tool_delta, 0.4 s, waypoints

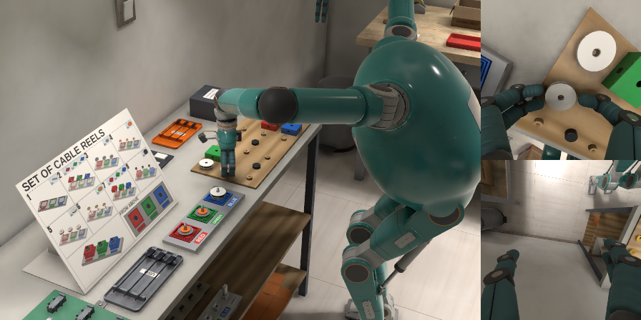R 309 784 2312, 0 100 0, -25 0 -97, 126, tips 0 -75 146, 12 74 147, -12 74 147. L -37 1040 1624, 0 100 0, -8 0 100, 46, tips 0 32 129, 12 -31 131, -12 -31 131. Base. Camera 1058, 0 53 85, 100 0 0

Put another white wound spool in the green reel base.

R500500500 L500500505500500500475t500493499i500510499m500507499 B500500500
